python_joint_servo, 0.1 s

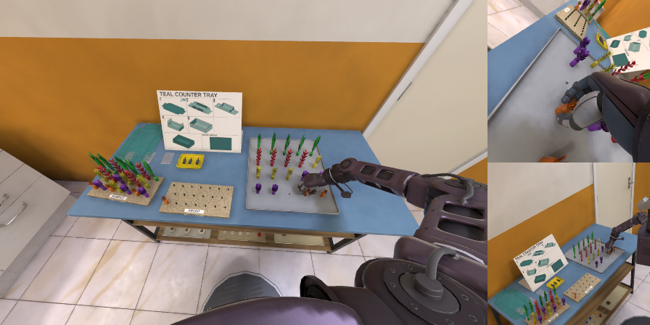R joints 53 70 -90 76 134 -43 -91, 415 -355 27, 0 1 -100, 43 90 0, 18, tips 13 24 104, 20 54 105, 5 55 105, -8 34 55, -18 33 50. Torso joints 730. Base. Head -12 50. Camera 126 -19 647, 63 -13 -77, -20 -98 0
arm.servo_j([0.924, 1.229, -1.563, 1.325, 2.342, -0.752, -1.590])
arm.gripper.move(0.018)
arm.move_thumb(0.013, 0.024, 0.104)
arm.move_index(0.020, 0.054, 0.105)
arm.move_middle(0.005, 0.055, 0.105)
arm.move_ring(-0.008, 0.034, 0.055)
arm.move_little(-0.018, 0.033, 0.050)
torso.move(0.730)
base.move(0.000, 0.000, 0.000)
head.move(-0.203, 0.872)

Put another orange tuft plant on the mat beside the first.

arm.servo_j([0.923, 1.226, -1.562, 1.322, 2.342, -0.752, -1.592])
arm.gripper.move(0.012)
arm.move_thumb(0.013, 0.027, 0.104)
arm.move_index(0.020, 0.049, 0.105)
arm.move_middle(0.005, 0.052, 0.105)
arm.move_ring(-0.008, 0.033, 0.055)
arm.move_little(-0.018, 0.032, 0.050)
